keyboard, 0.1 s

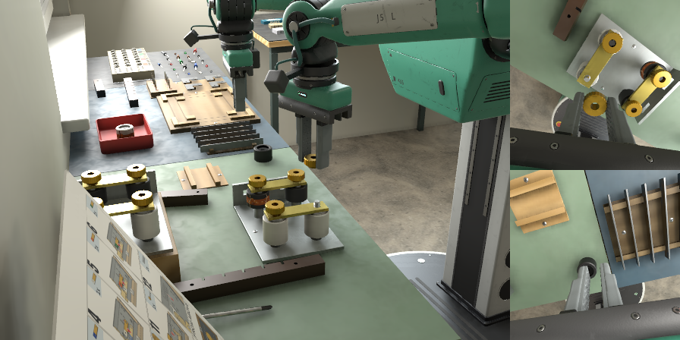R -45 381 1162, 1 100 -1, -18 1 98, 15. L 81 359 822, 0 100 0, -63 0 78, 29. Base. Camera 504, -1 42 91, 100 3 0

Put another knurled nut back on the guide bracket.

L> d1 r1 s4 q11 x29
